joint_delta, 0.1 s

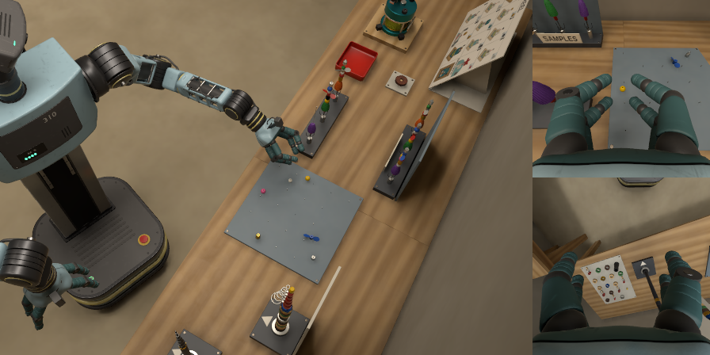R joints 129 33 -111 81 -59 97 134, 500 -172 1132, 0 0 -100, 0 100 0, 112, tips 19 -66 131, 19 66 131, -19 66 131, -19 -66 131. L joints -25 30 35 113 35 -42 94, 467 546 883, 84 28 -47, 31 -95 0, 24, tips 19 20 131, 19 -20 131, -19 -20 131, -19 20 131. Torso joints 666. Base. Camera 966 -86 2239, -32 34 -88, 66 75 5

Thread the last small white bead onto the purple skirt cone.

R500501500501500500500500 L566398425457354593513501i500500500m500500500r500500500 B500500500
